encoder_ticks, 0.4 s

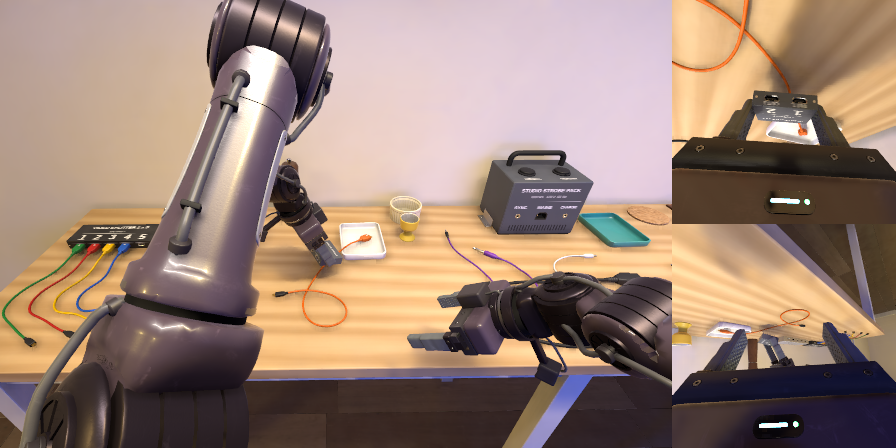R joints 103 -5 -114 73 -16 31 89, 456 282 945, -18 73 -66, -97 -24 0, 94. L joints 137 26 125 94 46 18 139, 447 583 904, 42 -5 -91, 18 98 3, 70. Torso joints 656. Camera 109 75 1386, 49 67 -56, 80 -60 0
3220,1991,752,2882,1860,2399,3061,94,3611,2348,3473,3118,2569,2256,3630,70,656

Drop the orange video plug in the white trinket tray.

3220,1992,752,2883,1861,2399,3061,94,3617,2402,3480,3072,2490,2198,3748,60,656
